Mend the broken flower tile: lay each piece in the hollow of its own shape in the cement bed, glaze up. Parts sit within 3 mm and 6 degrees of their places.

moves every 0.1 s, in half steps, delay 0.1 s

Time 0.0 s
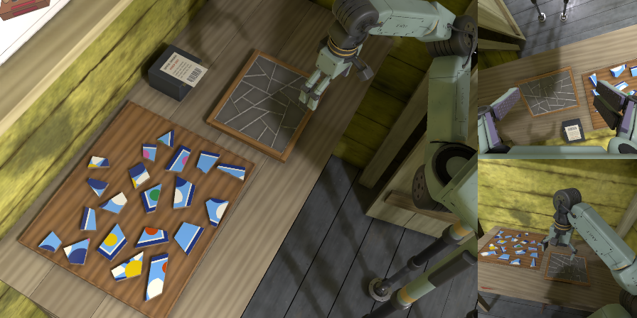C560 R572740437500600500429500430120e646722466

hold
B500501500
B501505500
B503510500
B504516500
B505520500
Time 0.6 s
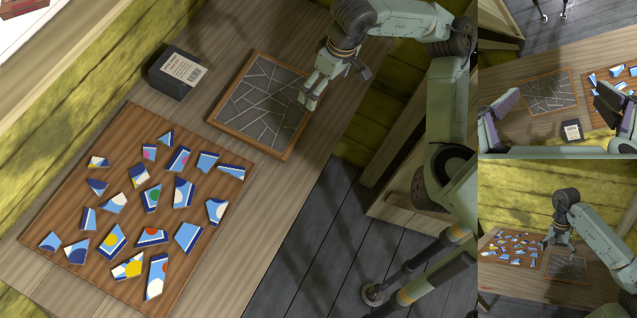C560 R569740436500600500429500430120e642722464

B506524500
B507528500
B508532500
B509536501
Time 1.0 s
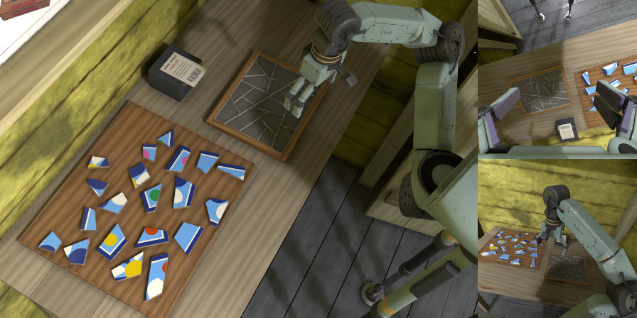C560 R560740430500600500429500430120e632722458

B510539501
B510540500
B511542500
B511542500
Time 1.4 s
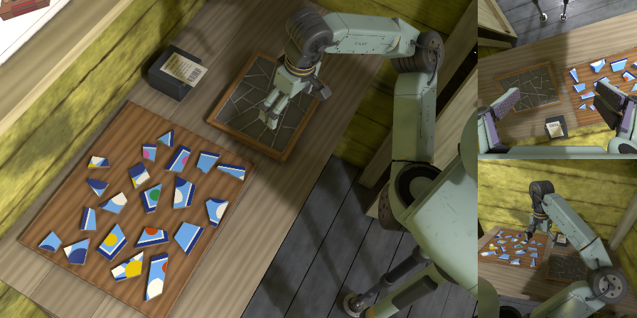C560 R544740421500600500429500430120e616722449

B511544500
B511544500
B511543501
B510541501
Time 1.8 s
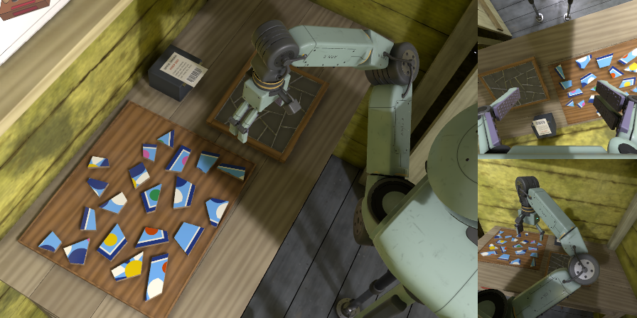C560 R528740411500600500429500430120e600722439

B510539500
B509536500
B509533500
B508530500
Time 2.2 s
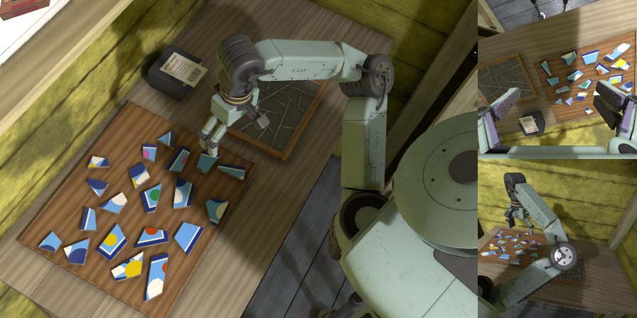C560 R513740402500600500429500430120e585722431

B507526500
B505522500
B504517500
B503512500
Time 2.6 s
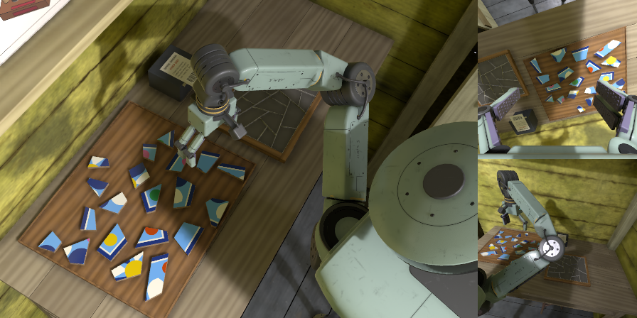C560 R503740397500600500429500430120e577722426

B502507501
hold
hold
hold
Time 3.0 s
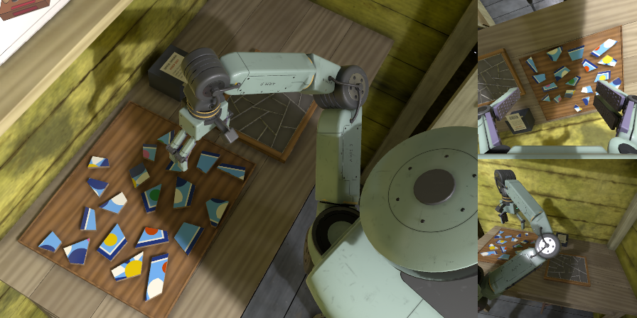C560 R501740395500600500429500430120e575722425

hold
hold
R492500499500498500460
R483500500500496500460
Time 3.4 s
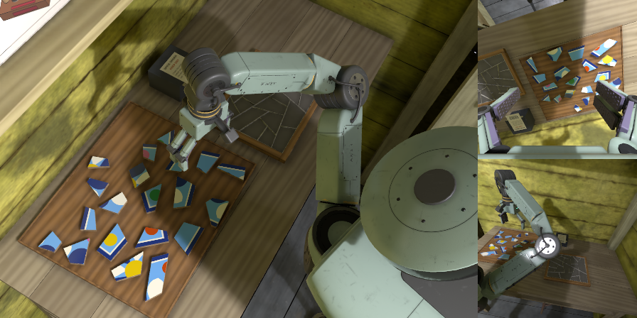C560 R501740395500600500429500429120e574722425

R468502498500492500460
R453504498500488500460
R424510497500480500460
R398522496500472500466
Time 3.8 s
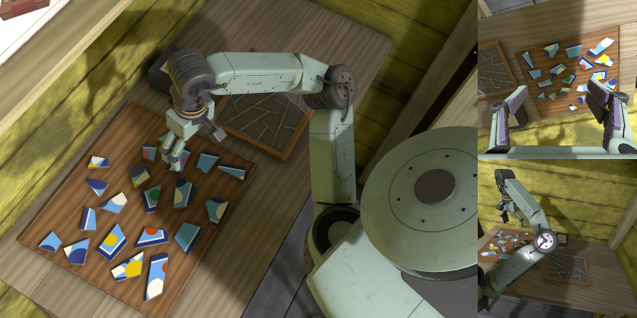C560 R490741395500600500436500423091e564723424

R384542494500468500500
R379560494501468503500
R390580494501470503500
R403600495501474503500
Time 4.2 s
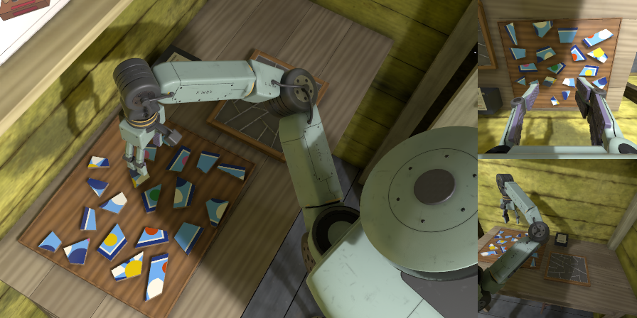C560 R466753393501600500455500411066e543729422

R422618496501480503500e451554504
R441628498501484503500
R460630497499488502500
R473630498499492502500
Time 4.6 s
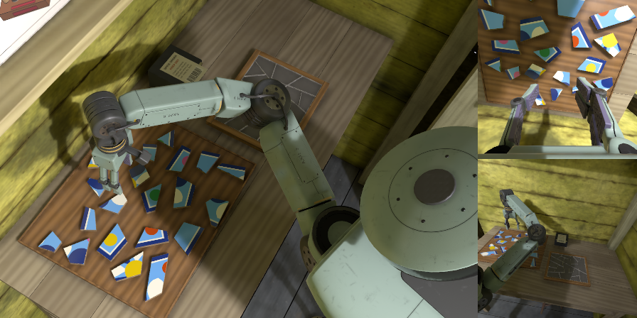C560 R452779393501600500467500406066e534741423

R485612500
R494582500
R498552499
R498536499499498502500
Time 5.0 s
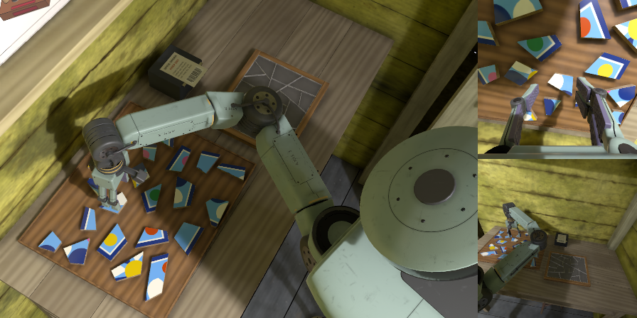C560 R450798392500600500469500405066e533751425

R499522502
R502516501500500500500
R502508501
R500504500
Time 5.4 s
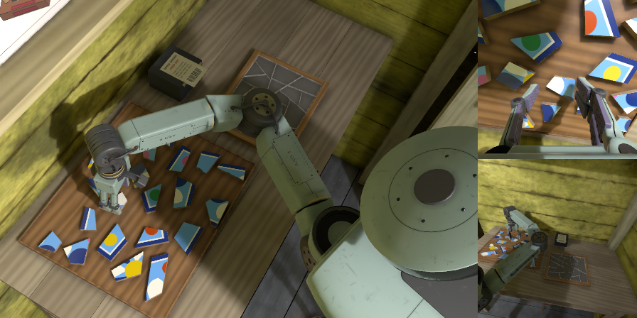C560 R450802393500600500469500405066e533753426

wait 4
R500500500
hold
hold
R493504495
R488510493
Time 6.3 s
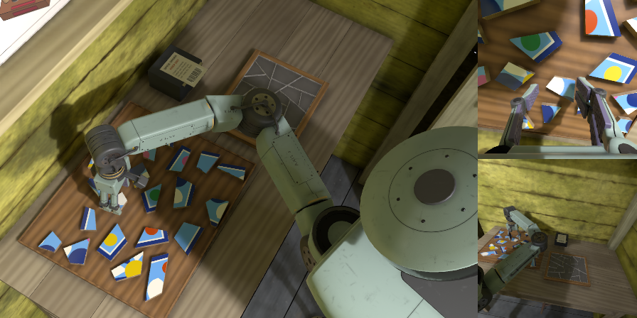C560 R450802392500600500469500405066e533753426

R491516494
R497518497
R500516500
R500512500
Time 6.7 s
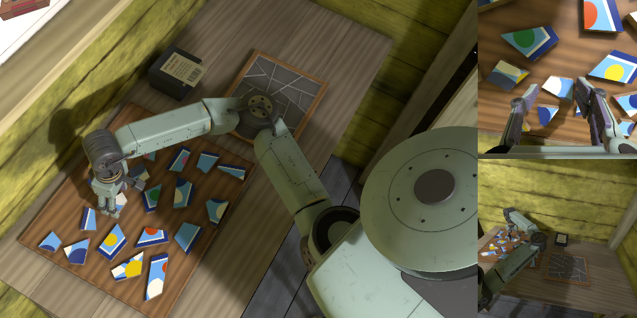C560 R449806391500600500469500405066e532755425

R500508500
R500506500
hold
hold
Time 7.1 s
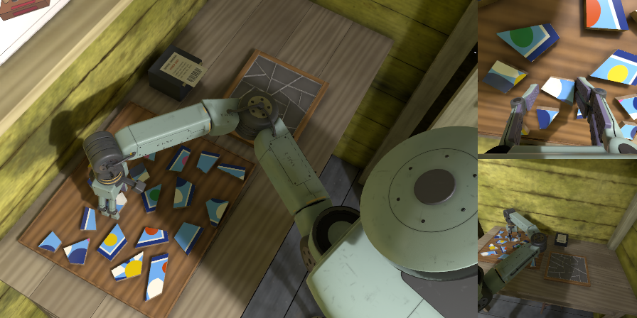C560 R449807392500600500469500405066e532755426

R500500500500500500487
hold
hold
hold
hold
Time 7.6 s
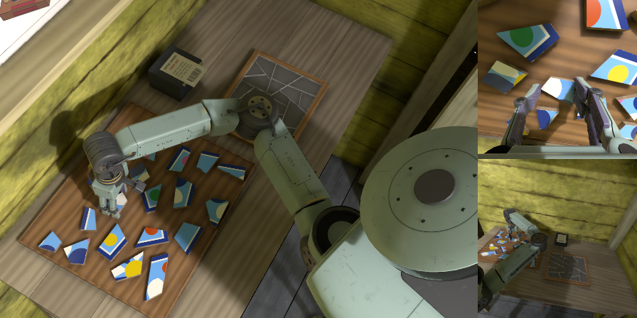C560 R449807392500600500469500405058e532755426

hold
hold
hold
R500492500
R500482500
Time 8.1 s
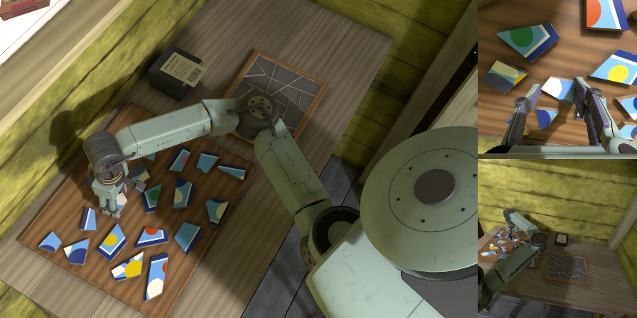C560 R449807392500600500469500405058e532755426

R505470504500506500500
R513466510500516500500
R533466526500536500500
R551468540500556500500
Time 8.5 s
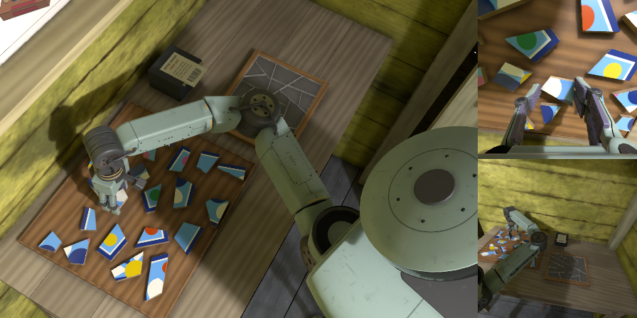C560 R451801393500600500461500408058e535751427

R565476552500572500500
R572486557498580499500
R574494558498584499500
R576498559499586497500
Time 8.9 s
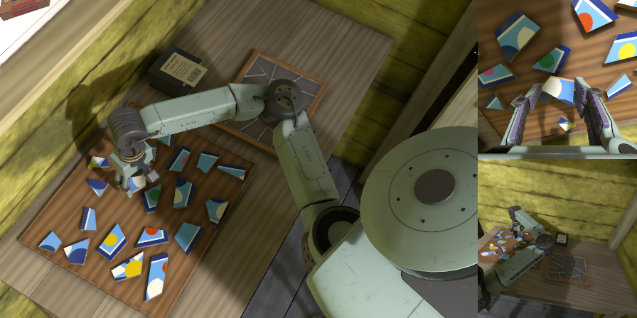C560 R465797404499600500419499441058e553748432

R576500559501586498500
R575500560501586498500
R575500560500586500500
R574500558500584500500
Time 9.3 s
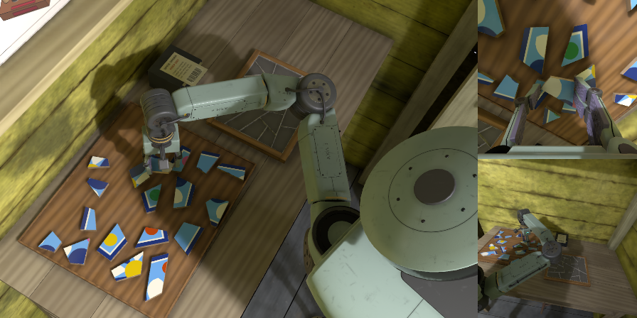C560 R481797417500600500400500501058e571745434

R576500559500586500500
R574498558499584497500
R575500560499584497500
R573500560500584500500
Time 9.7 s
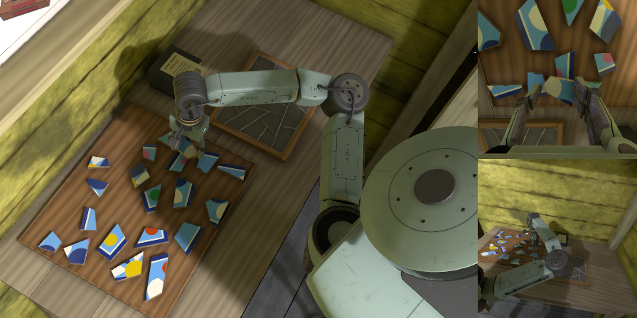C560 R497796430500600500420500560058e589741432

R574500558500586500500
R576500559501586498500
R574500558501584498500
R574498558500582500500e557508482
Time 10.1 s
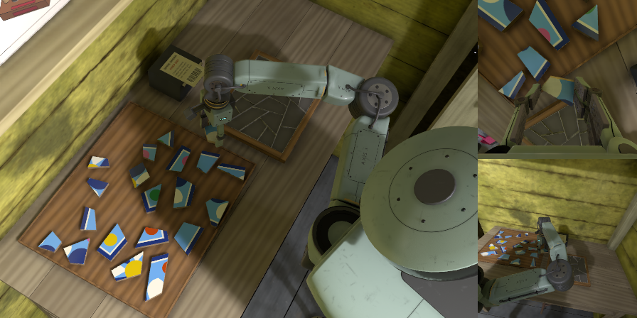C560 R513797443500600500471500596058e603738427

R575500560500584500500e556516484
R575502560500586500500e549504479
R574500558501584498500
R574498558501584498500
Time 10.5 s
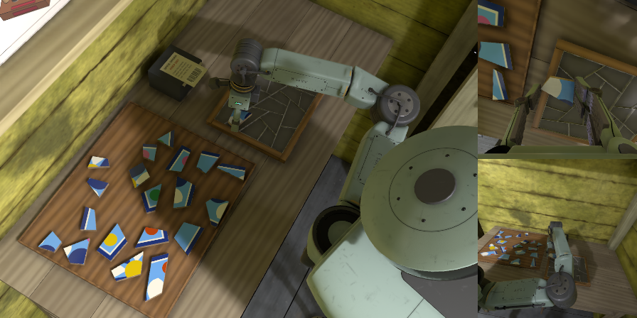C560 R529797455499600499533501594058e614739423

R575498560501586498500
R574500558501584498500e533506483
R576500559503586499500e532522489
R574500558502584501500
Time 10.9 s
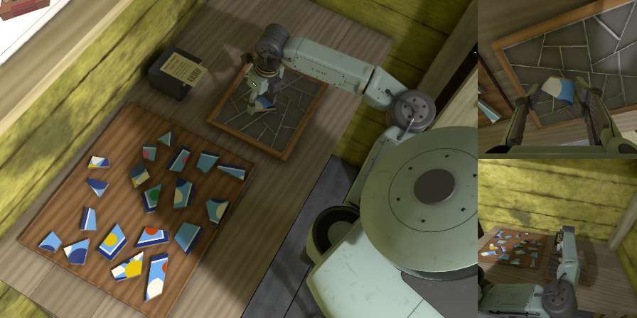C560 R545796468500600499583500556058e621740419

R574502558500582500500
R570504556501580498500
R557508547501566498500
R542510534501548498500
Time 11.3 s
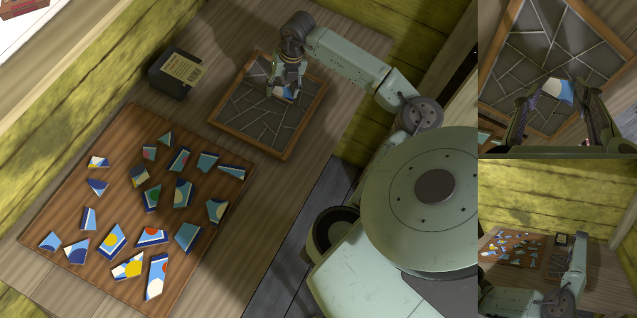C560 R560797480500600500600500500058e624740417

R526514521500530500500
R516514513502520501500
R509514506
R502510501501502498500
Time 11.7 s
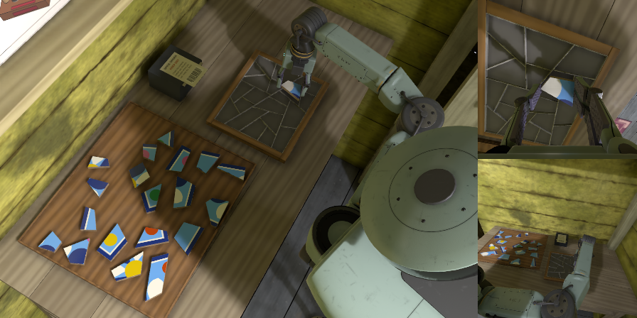C560 R565800484500600500598500478058e625741417

R500508500
R500506500500500500500
hold
hold
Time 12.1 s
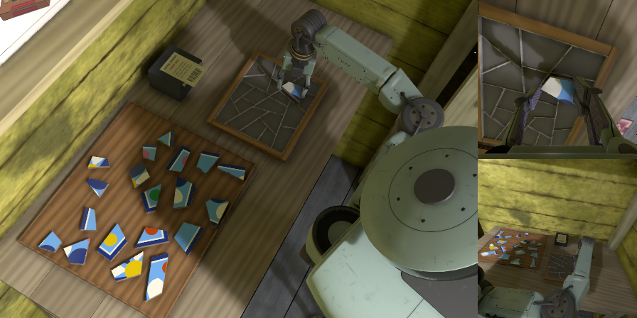C560 R565802484500600500598500478058e625741417

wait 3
R500506500
R500512500
R500514500
R500512500
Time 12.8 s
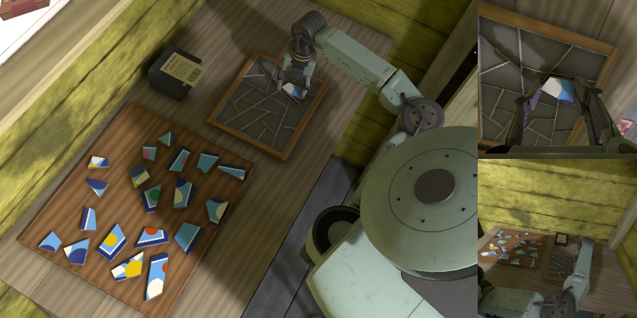C560 R565803485500600500598500478058e626742417

R500508500
R500504500
hold
hold
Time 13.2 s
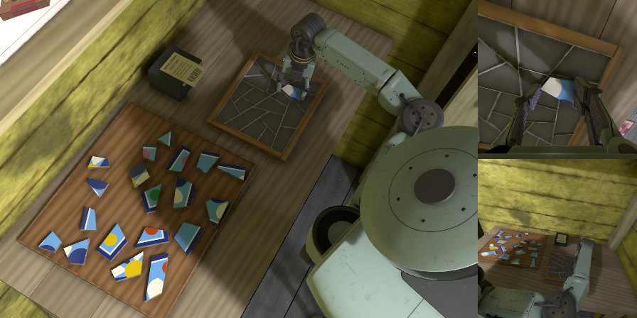C560 R565805485500600500598500478058e626742417

R498500499500500500510
R498500499500500500504
R500500500
hold
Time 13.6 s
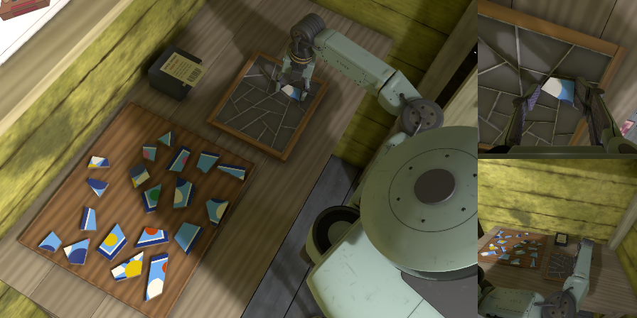C560 R565805484500600500598500478062e626742417

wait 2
R500492500
R498484499
R489476491
R473472481500502500482
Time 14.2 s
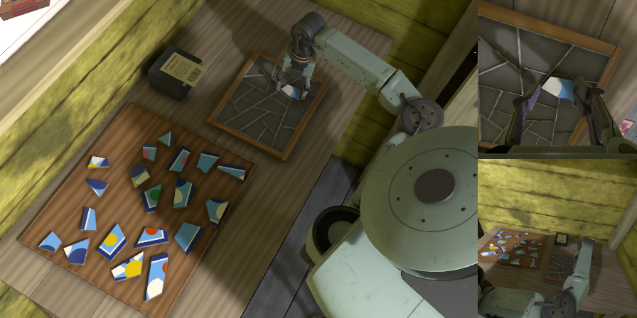C560 R565803484500600500598500478062e625741417

R447472461
R422476443500504500500e484494508
R403486426500504500500e478506517
R396492421500504500500e468502521
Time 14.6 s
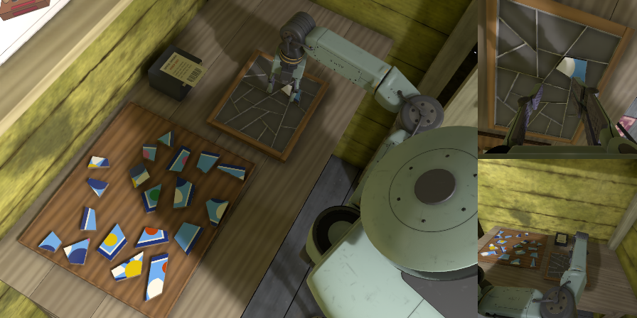C560 R552797475500600501597500476044e622739418

R389496416498504499500
R391498417497506501500e449502531
R387500416499506502500e442514537
R391502417e433506533
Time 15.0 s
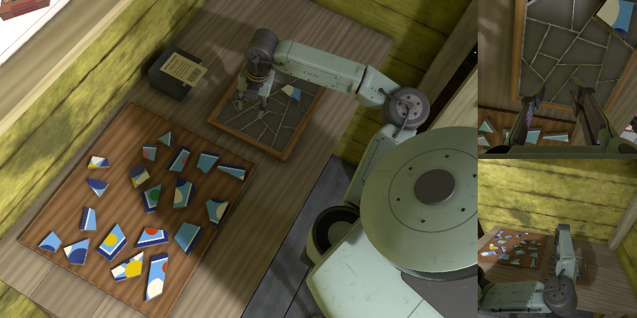C560 R528796456500600500596500472044e611739425

R391500417499504502500e420492528
R391500417499506502500e413486523
R392504420500506500500e406510529
R397508424500504500500e404524528
